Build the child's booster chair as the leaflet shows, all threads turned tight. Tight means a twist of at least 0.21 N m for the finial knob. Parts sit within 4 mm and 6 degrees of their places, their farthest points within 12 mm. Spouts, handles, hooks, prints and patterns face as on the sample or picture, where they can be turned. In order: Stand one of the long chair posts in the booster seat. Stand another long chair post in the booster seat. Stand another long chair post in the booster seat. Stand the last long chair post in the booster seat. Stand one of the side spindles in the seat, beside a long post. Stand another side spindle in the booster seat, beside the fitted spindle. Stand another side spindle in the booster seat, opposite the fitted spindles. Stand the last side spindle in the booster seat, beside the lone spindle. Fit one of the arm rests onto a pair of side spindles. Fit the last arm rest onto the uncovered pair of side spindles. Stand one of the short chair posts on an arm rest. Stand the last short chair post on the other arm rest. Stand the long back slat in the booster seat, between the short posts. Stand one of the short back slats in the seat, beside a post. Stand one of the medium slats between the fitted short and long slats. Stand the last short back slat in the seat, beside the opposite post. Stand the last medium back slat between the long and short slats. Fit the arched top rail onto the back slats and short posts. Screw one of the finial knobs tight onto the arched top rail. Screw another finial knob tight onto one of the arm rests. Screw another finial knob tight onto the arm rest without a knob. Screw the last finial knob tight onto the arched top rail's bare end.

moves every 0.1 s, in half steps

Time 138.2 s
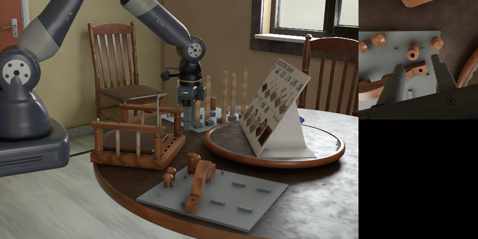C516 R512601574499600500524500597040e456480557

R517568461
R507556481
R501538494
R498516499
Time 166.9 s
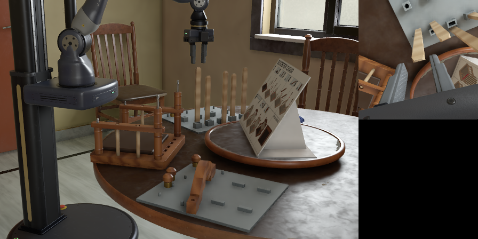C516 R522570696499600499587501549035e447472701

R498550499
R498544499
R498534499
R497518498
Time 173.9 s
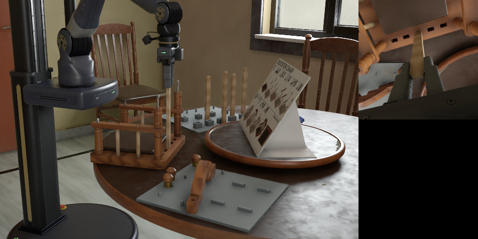C516 R495576616500600501524500597019e441478666

R499508502
R499516502
R497522501
R497524501
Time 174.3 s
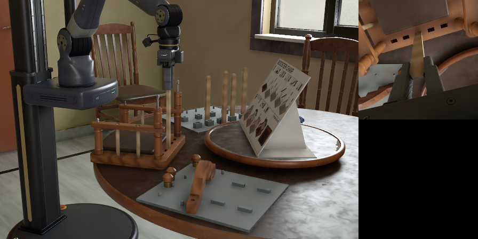C516 R495579616500600500524500597019e441478666

R497524501
R500522500
hold
hold
R497512501
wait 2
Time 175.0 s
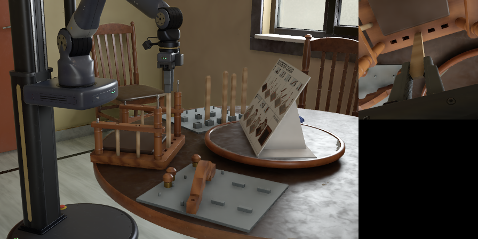C516 R495580616500600500524500597019e442479665

R497506501
R497500501500500500511
R498498499
R500498500
hold
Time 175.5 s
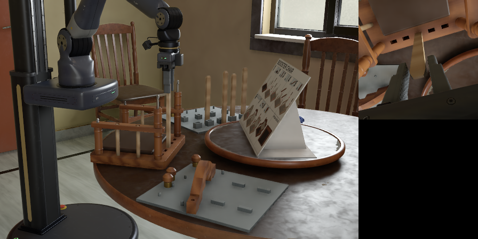C516 R495580616500600500524500597030e442479665

hold
R497498501
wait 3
R499484502
R499466502
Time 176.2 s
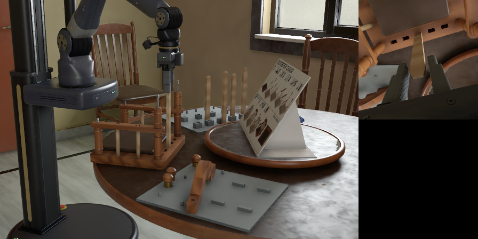C516 R495579616499600501524500597030e441478665

R501450503
R503446511500498500496
R511454532500490500500
R521468553500484500500
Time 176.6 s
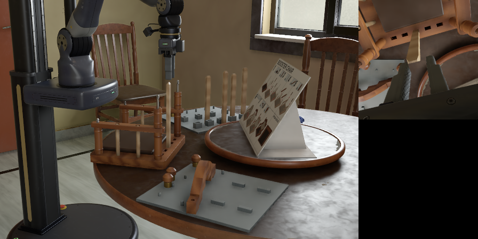C516 R496569619500600500521500598026e439475670

R529488574500478500500
R535500588500474500500
R537506596500472500500
R537506596500472500500
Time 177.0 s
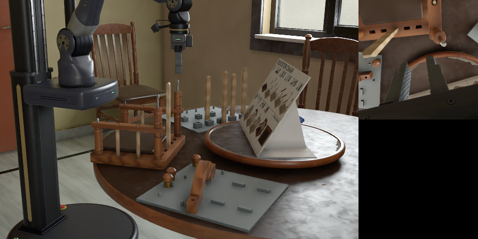C516 R504568637499600500503500600026e440472678

R537506596500472500500
R537506596501472498500
R537504596501472498500
R537504596502472501500
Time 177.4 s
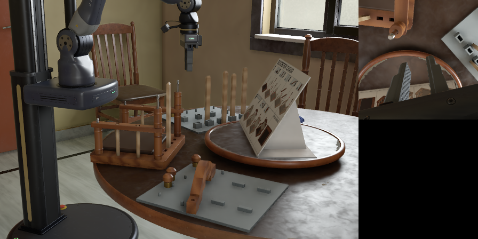C516 R513569658500600499481500598026e443472686

R538506594502472501500
R538506594501472498500
R537506596501472498500
R537504596500472500500
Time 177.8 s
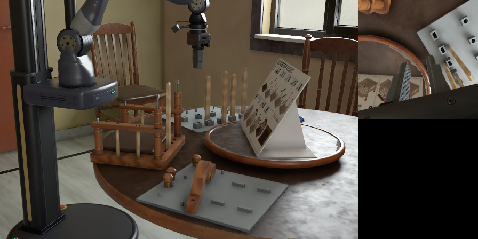C516 R521571678500600500461500592026e448473694

R538504594500470500500
R536506590500472500500
R532510581503476499500
R526514568503480499500
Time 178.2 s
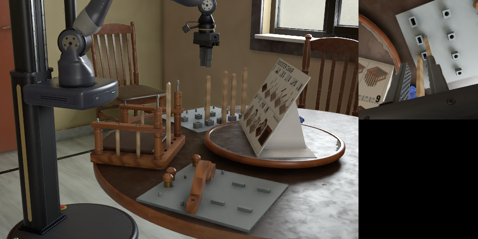C516 R530572698499600499443500582026e454477702

R516518543501486498500
R505518519
R500510504
R498502499500500500500
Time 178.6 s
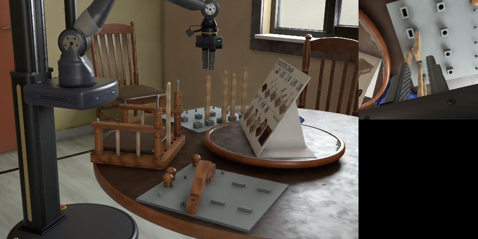C516 R532576704500600500438500578026e457479704

hold
hold
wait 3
R498500496
hold
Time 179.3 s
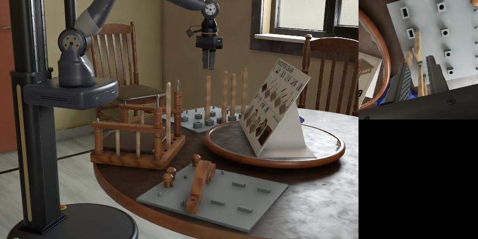C516 R532576704499600499438500578026e457479704

hold
hold
R497516501
R497534501
R498546499
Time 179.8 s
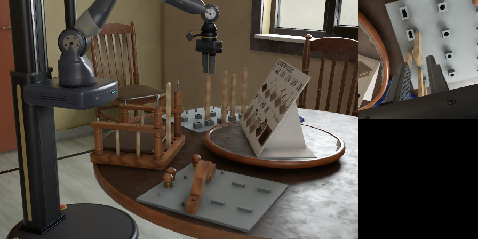C516 R532581704499600499438500578026e459480704

R498548499
R498544499
R498534499
R498518499
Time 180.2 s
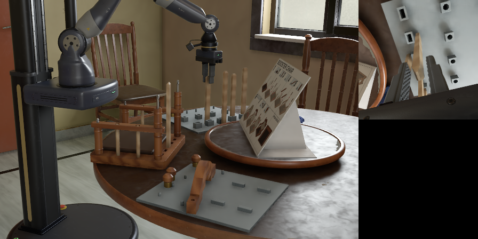C516 R532590704499600499438500578026e463484704

hold
hold
R497496498500500500474
hold
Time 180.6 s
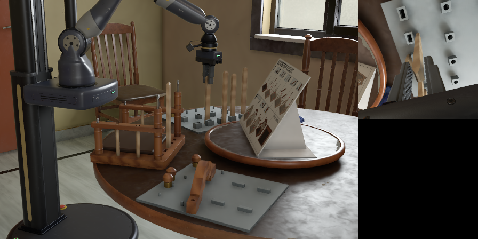C516 R532590704499600499438500578016e463484704

hold
hold
hold
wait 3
R497482501
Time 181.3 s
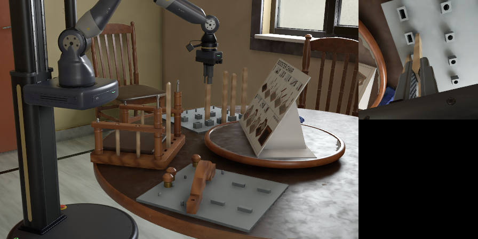C516 R532590704499600499438500578009e463484704

R497464501
R498440499
R497424498
R497408493500498500500
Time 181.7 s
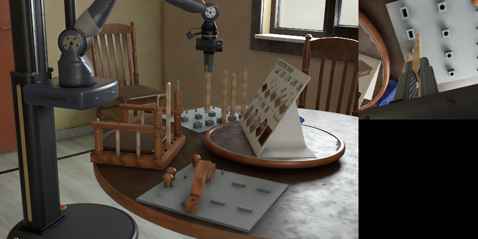C516 R532576704499600499438500578009e458480704

R491400488500496500500
R485398474500494500500
R479404461500490500500
R474412444500486500500
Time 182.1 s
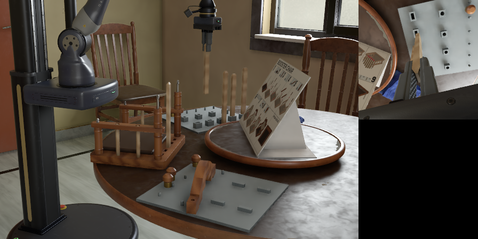C516 R529555697500600499433500574009e449473702

R466424430500482500500
R460440419500478500500
R457448413500476500500
R457454413499476502500
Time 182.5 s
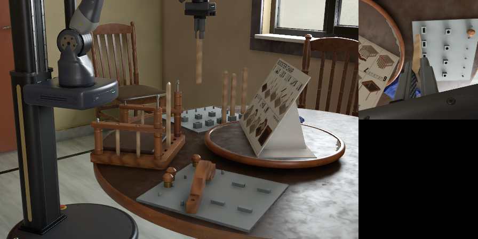C516 R521542680500600500421500562009e440468697

R457454410499476502500
R456456412500476500500
R456456412500476500500
R457456410498476499500
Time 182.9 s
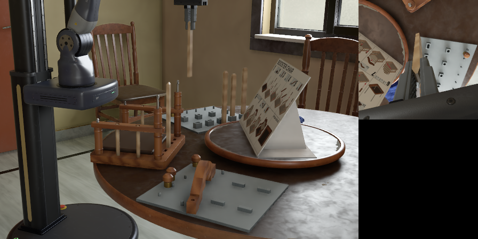C516 R512533661500600500411499547009e434466692

R457458410498476499500
R456470412499476502500
R457486413499476502500
R465516427500480500500
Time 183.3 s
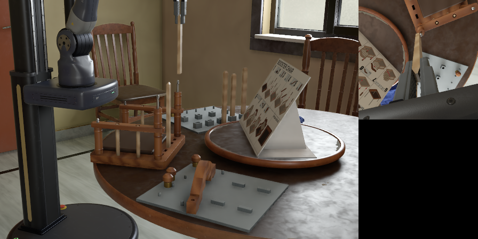C516 R503528642500600500405500530009e431466686

R472546446500486500500
R483576466497492501500
R490596482497496501500
R495604492500498500500
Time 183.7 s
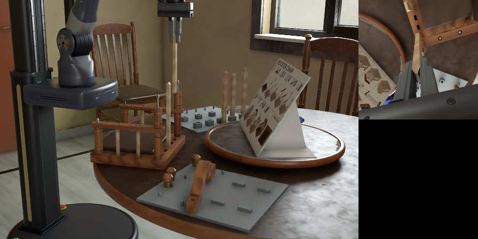C516 R500546635499600500403499524009e432467682

R498606499
R499604502
R499602502
R497592501
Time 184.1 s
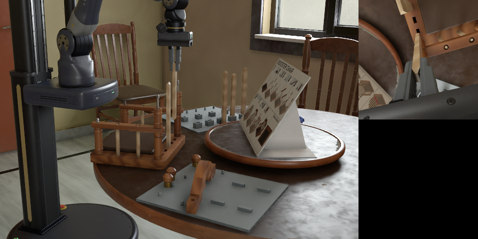C516 R500569635499600500403499524009e437471678

R497578501
R497558501
R500536500
R500514500
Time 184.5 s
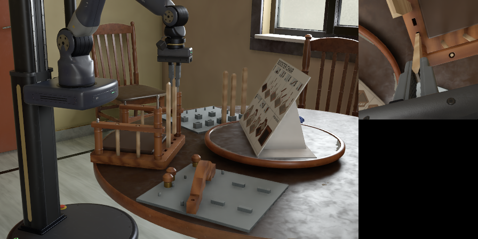C516 R500580635499600500403499524009e442474675

hold
R497498501
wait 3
R499498502
hold
hold
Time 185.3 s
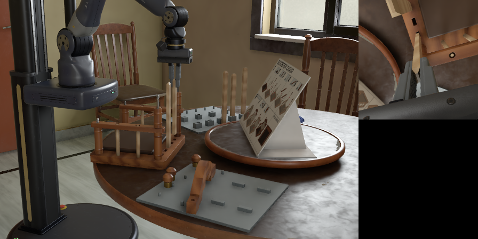C516 R500580635499600500403499524009e442474675

hold
R499510502
R499520502
R499522502
R497518501
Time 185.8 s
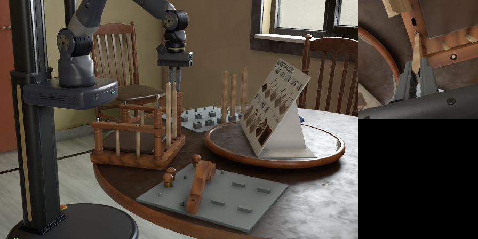C516 R500584636499600500403499524009e443476674

R497514501
R498512499
hold
hold
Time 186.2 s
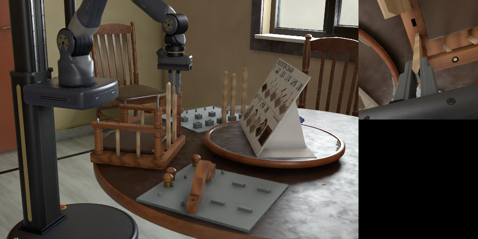C516 R500586635499600500403499524009e444476673

hold
R499508502
R499516502
R499520502
R498524499
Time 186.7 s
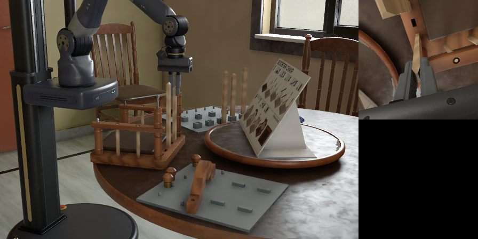C516 R500588636499600500403499524009e445477673

R498524499
R497522501
hold
hold
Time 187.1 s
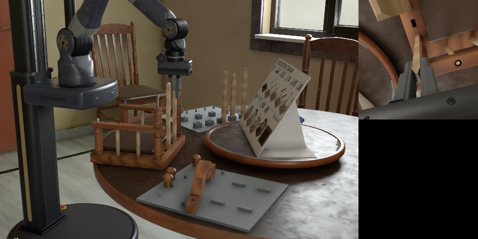C516 R500590636499600500403499524009e446478672

hold
R499506502
R499500502500500500511
hold
R497498501
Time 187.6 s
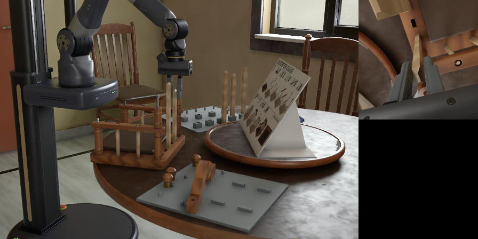C516 R500590636499600500403499524020e446478672

hold
R498498499
hold
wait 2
R499482502
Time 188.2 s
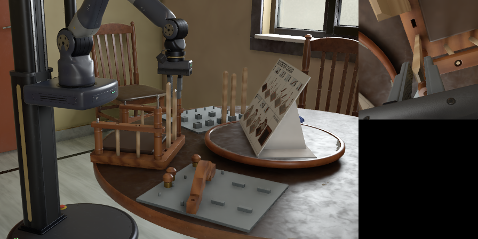C516 R500590636499600500403499524020e446478672

R499464502
R501446503
R505436508500502500506
R516430524500506500500
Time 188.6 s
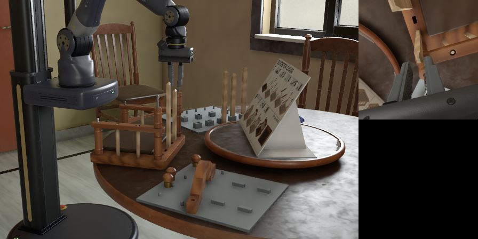C516 R501578637499600500403499526024e442474676

R529436544500510500500
R544454562500512500500
R553470575500516500500
R557484582500518500500
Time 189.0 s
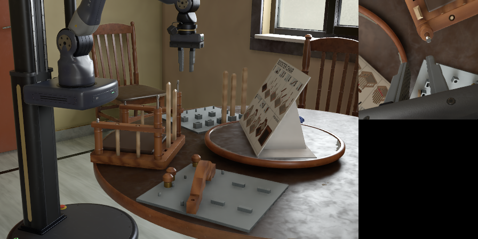C516 R511569651499600499407500536026e443472683

R558494585501518498500
R557498582501518498500
R558498581501518498500
R559498583502518501500
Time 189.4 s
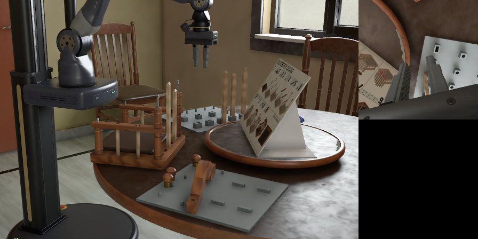C516 R524568669499600499412500548026e449474689

R559498583502518501500
R557498582501520498500
R557496582501520498500
R557498582501518498500
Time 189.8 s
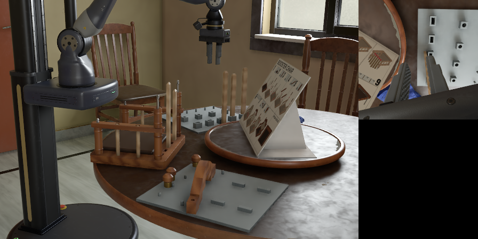C516 R538568687499600500420500561026e458480696

R557502582501518498500
R551504574500516500500
R541508560500512500500
R525512539501508498500
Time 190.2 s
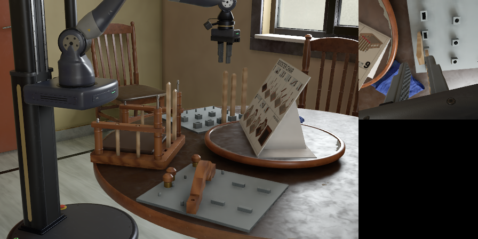C516 R548570702499600499427500569026e467488703

R512514519501504498500
R503508507
hold
hold
hold
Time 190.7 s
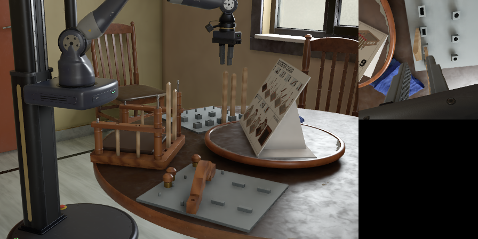C516 R550571704500600499428500570026e468490704

hold
R498498496
hold
R497498498
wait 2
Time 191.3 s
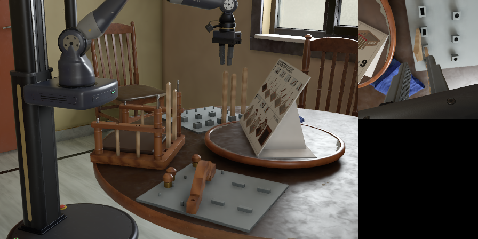C516 R550571704500600499428500570026e468490704

R498516499
R498534499
R497548498500498500500
R498548499
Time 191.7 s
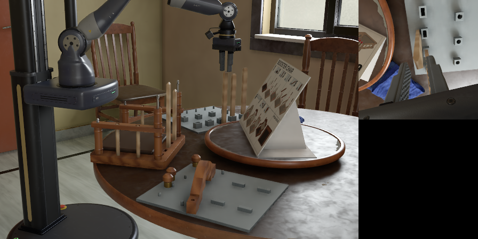C516 R550579703500600499428500569026e470491704

R498544499
R497532501
R496516500
hold
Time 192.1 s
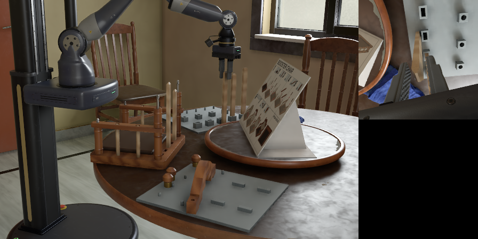C516 R550585704500600499428500569026e472494704

hold
R498498499500500500474
hold
hold
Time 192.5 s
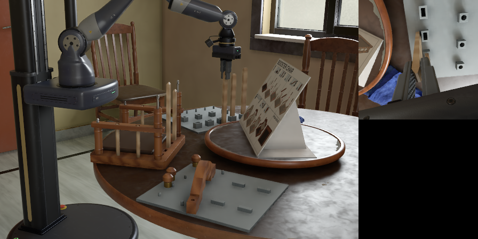C516 R550586704499600499428500569010e472494704

hold
hold
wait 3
R497480498
R497462498
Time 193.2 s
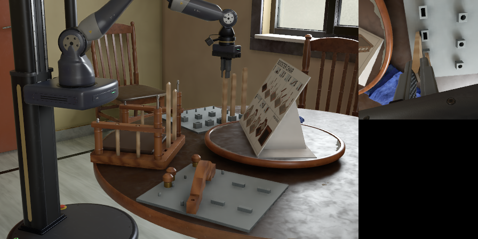C516 R550583704500600499428500569009e472493704

R495442497
R494428491
R482416475500496500500
R470412461500492500500
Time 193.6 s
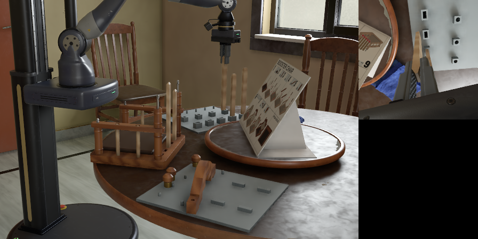C516 R547567700500600499426500567009e467488703

R459420444500490500500
R454432434500488500500
R450440425500486500500
R447446423500484500500
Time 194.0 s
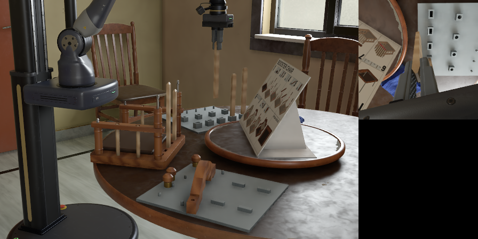C516 R538553686500600500420500560009e457479697

R445448422500486500500
R445448422499486502500
R445450422499486502500
R447452423500486500500
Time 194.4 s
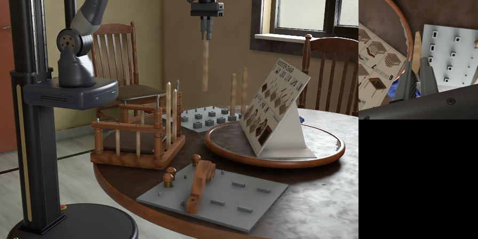C516 R526542669500600500414500551009e447473692

R445450422500484500500
R445450422499484502500
R446450420499486502500
R447450423500486500500
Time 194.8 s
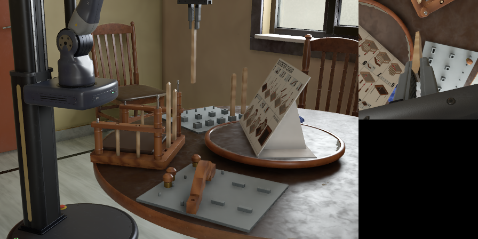C516 R515532652499600500409499541009e439469687

R447450423500486500500
R445454422498484499500
R447468423498484499500
R448486424499486502500
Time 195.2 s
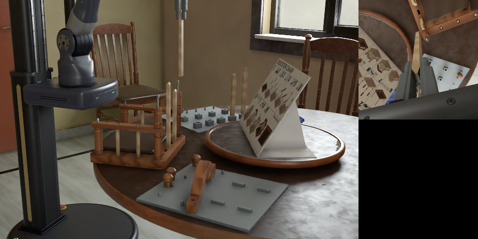C516 R503523635500600500404500530009e434468682

R456516438499490502500
R467546454500492500500
R481574474500494500500
R490594487
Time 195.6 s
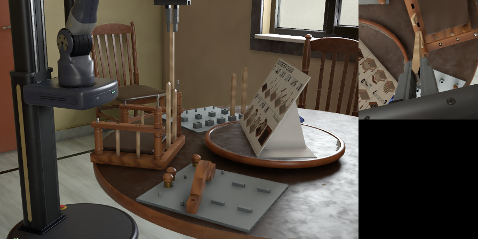C516 R497536626499600500403499524009e432468678

R496602495
R498604499
R499604502
R499604502
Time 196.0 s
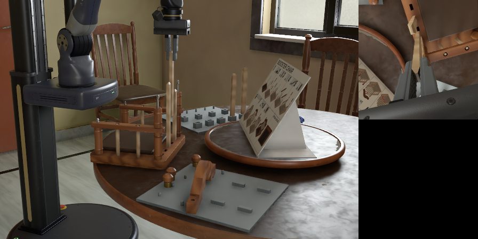C516 R497559626499600500403499524009e435471676

R499590502
R497580501
R497556501
R498534499
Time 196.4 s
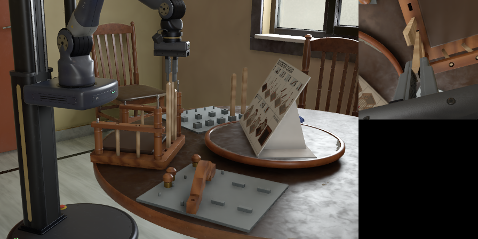C516 R497574626499600500403499524009e439474672

R500514500
hold
hold
R497498501
R497500501
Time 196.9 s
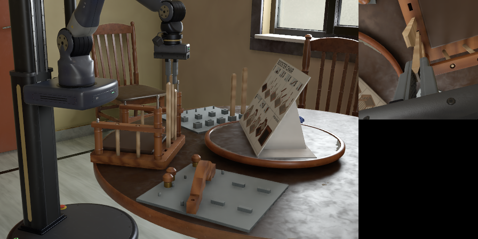C516 R497575626499600500403499524009e440475671

R497510501
R500518500
R500520500
R497518501
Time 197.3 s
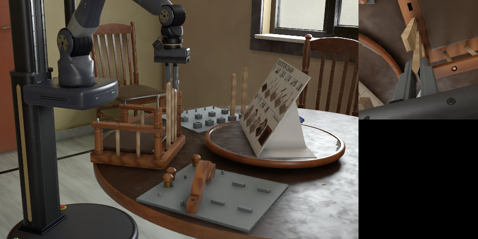C516 R497579626499600500403499524009e441476671

R497514501
R497512501
hold
hold
R499498502
